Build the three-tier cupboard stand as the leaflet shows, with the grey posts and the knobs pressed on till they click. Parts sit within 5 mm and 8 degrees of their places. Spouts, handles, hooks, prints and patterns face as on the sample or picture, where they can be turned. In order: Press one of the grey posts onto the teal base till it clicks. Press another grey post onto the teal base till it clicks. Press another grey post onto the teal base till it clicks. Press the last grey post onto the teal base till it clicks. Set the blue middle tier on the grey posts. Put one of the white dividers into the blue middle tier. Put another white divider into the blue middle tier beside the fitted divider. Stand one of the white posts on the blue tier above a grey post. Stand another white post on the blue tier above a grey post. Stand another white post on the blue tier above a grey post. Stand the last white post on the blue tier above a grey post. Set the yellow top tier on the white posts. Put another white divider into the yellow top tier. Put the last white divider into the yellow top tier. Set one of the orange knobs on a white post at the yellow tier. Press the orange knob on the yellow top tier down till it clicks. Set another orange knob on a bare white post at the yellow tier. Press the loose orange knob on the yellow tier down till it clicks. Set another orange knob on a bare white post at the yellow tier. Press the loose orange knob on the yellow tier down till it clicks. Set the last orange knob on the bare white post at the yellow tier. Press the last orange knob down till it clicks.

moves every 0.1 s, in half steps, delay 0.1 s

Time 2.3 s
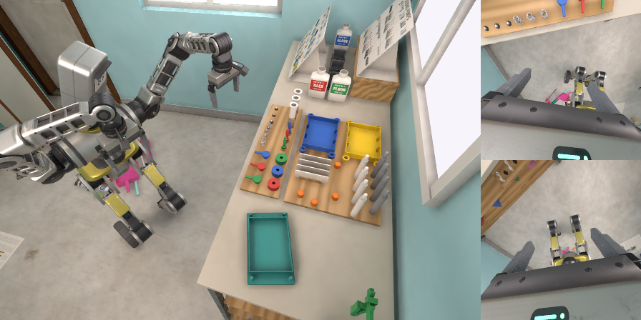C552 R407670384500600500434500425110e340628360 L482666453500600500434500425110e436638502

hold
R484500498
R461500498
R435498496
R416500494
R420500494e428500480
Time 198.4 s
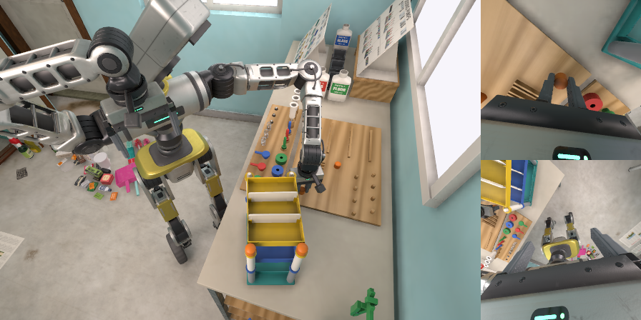C552 R448612348500600500415500448110e378571338 L552718382500600500401500487025e554639450

L500392500
L500392500
Re502500499 L500396500e497474510
L497402499e499474503
L485414493502498499500
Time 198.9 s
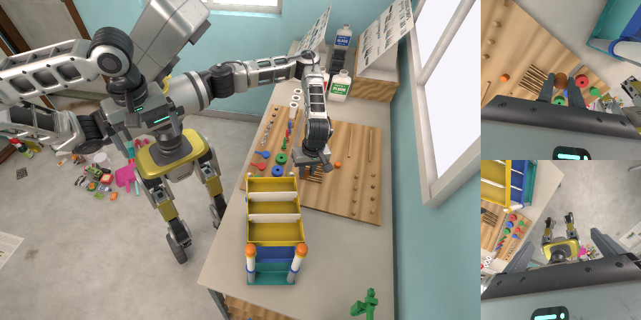C552 R448612348500600500415500448110e378571338 L552690382500600500401500487025e553632454

L468426486
L450430477500496500500
L435428472500494500500
L428428468500494500500
L427428466501494502500e503464442
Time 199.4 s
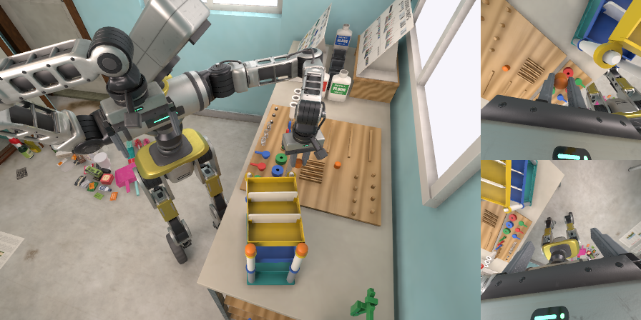C552 R448612348500600500415500448110e378571338 L540672377501600500401501483025e554628448

L428428468501494502500e498456439
L428426468500494500500
L428428470500494500500
L430434469501494502500
L432452468499494503500
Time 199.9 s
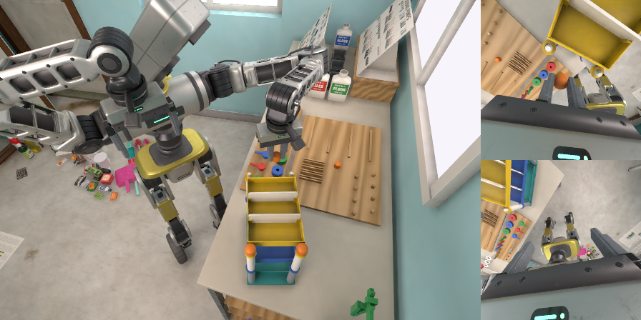C552 R448612348500600500415500447110e378571338 L519651367501600500403501477025e553615428

L433476470498494501500
L435506472500494500500
L443532475
L462548481501498502500e492502471
L480546490e497506486
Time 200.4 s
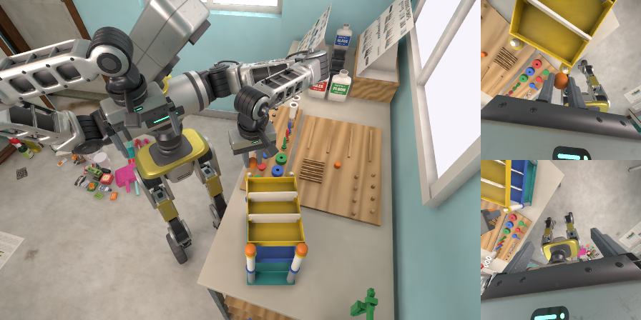C552 R448612348500600500415500447110e378571338 L504652361501600501404501473025e549611416

L493528498498498501500e503512497
Le502506499
hold
hold
L502510499
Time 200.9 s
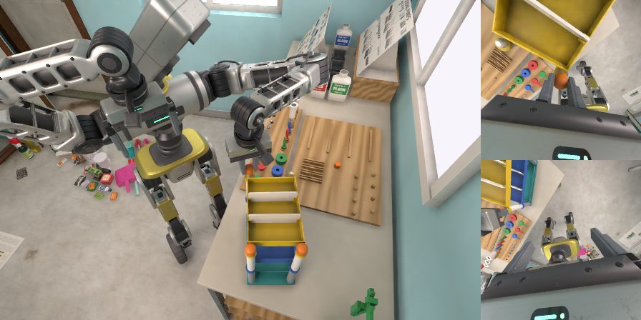C552 R448612348500600500415500447110e378571338 L502657360500600500404500472025e549613414

L504520499501500502500
L502526499
L500524500
L500514500
hold
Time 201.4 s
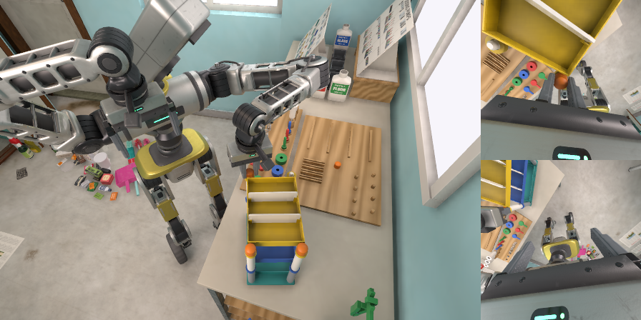C552 R448612348500600500415500448110e378571338 L503662360499600500404499472025e550615414

L500500500
hold
L500500500500500500512
hold
L500502500
hold
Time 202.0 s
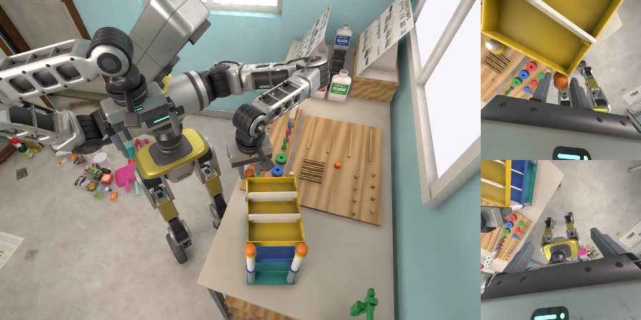C552 R448612348500600500415500448110e378571338 L503663360499600500404499472037e550615414

L500498500
L500480500
L500464500
L500462500499500498500
L499470503
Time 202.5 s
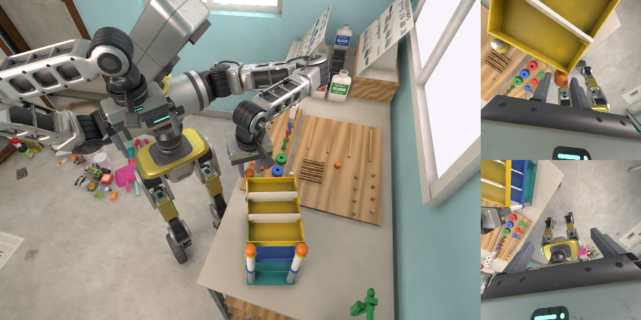C552 R448612348500600500415500448110e378571338 L503658360499600500404499472037e549613414

L498484501
L500494500
hold
L500500500500500500463
L500500500
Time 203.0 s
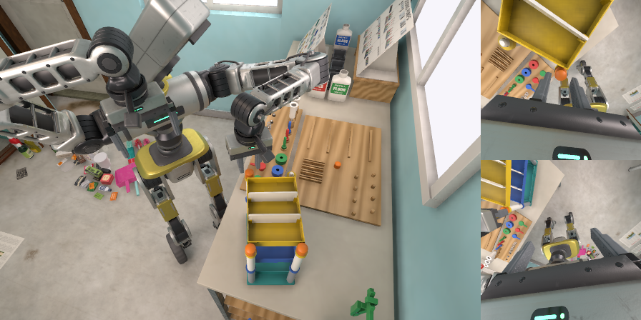C552 R448612348500600500415500447110e378571338 L502655360500600500404500472032e549612414

hold
hold
L500502500
L500510500
L500520500
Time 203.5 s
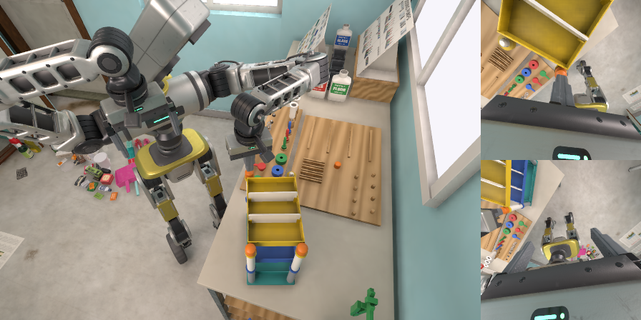C552 R448612348500600500415500447110e378571338 L502656360500600500404500472000e549612414

L502524499
L501524497
L501522497
L501532497
L503536497
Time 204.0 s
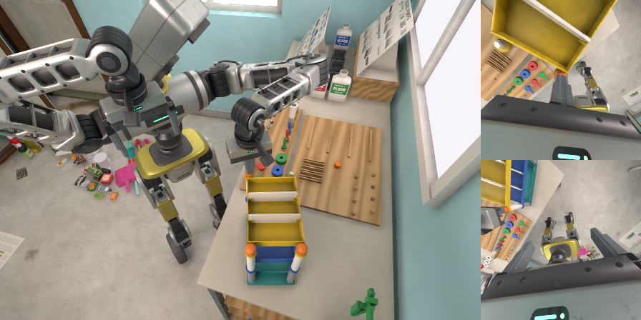C552 R448612348500600500415500447110e378571338 L502658360500600499404500472000e549614414

L503538497
L503540497
L504538499
L503528501
L503516503
L501498504e497490503
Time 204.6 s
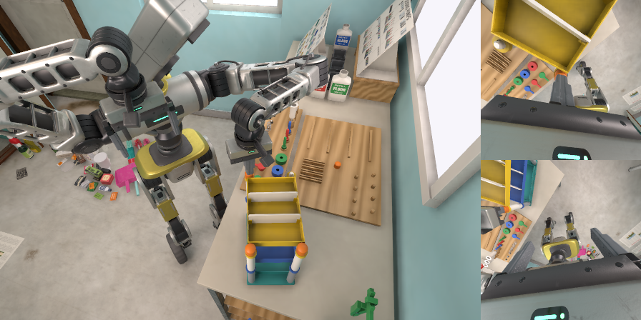C552 R448612348500600500415500448110e378571338 L503658360500600500404500472000e549614414

L499484504
L499480503
hold
hold
hold
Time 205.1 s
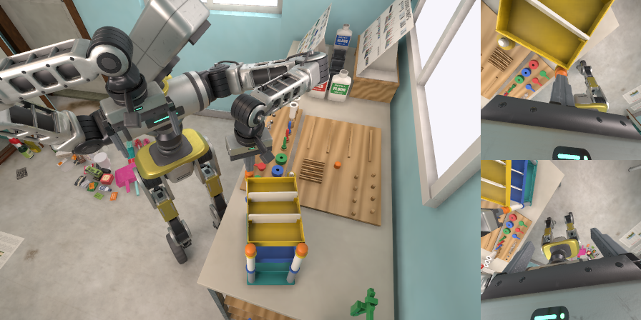C552 R448612348500600500415500447110e378571338 L503656360500600500404500472000e549612414

L526500514500502500540
L553500530500504500540
L572504543500504500540
L580510549500506500513
L580526547
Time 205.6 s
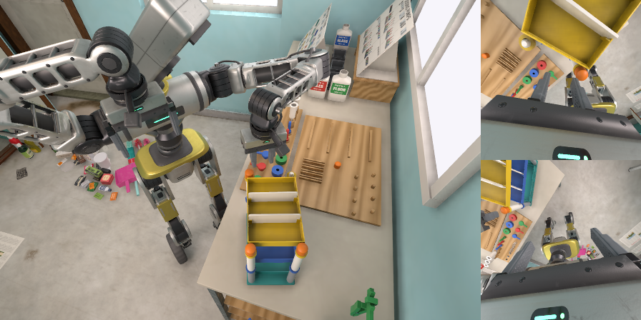C552 R448612348500600500415500447110e378571338 L516657368500600500403500475043e553617429

L572544543500504500500
L572558543502504499500
L574564544501504497500
L577564545499504498500
L578564547500506500500
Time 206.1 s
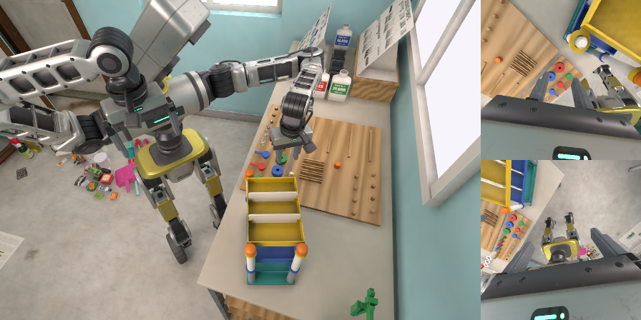C552 R448612348500600500415500447110e378571338 L534670379500600500402500479043e554626445

L577564545500506500500
L577564545
L577564545499504498500
L577564545500504500500
L577564545500504500500
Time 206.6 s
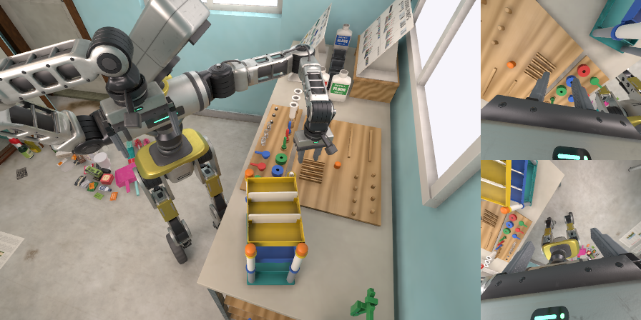C552 R448612348500600500415500448110e378571338 L557689393500600500401500483043e550634464

L577564545499506498500
L577564545
L577564545500504500500
L577564545500504500500
L574564544499506498500
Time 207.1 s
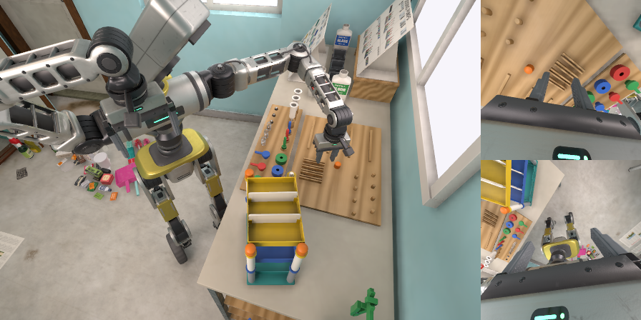C552 R448612348500600500415500447110e378571338 L576704404499600500401499487043e548635469

L574562544
L572560543500504500500
L560548534500504500500
L542534524
L521518512501502497500e507498489
